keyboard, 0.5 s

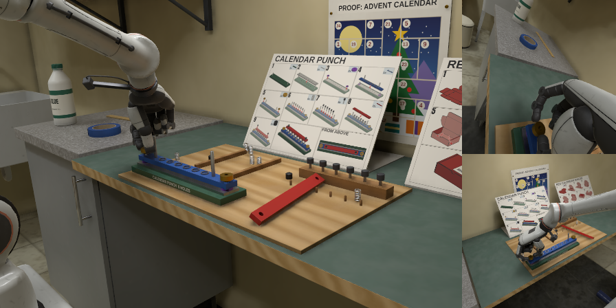R -233 311 1129, 0 100 3, -6 -3 100, 5, tips 11 46 155, 40 82 156, 9 62 100, -14 58 88, -31 58 80. Base. Camera 1229, -1 28 96, 100 5 0

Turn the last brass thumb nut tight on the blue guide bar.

> x5 thumb 7 1 -1 index -5 -1 -1
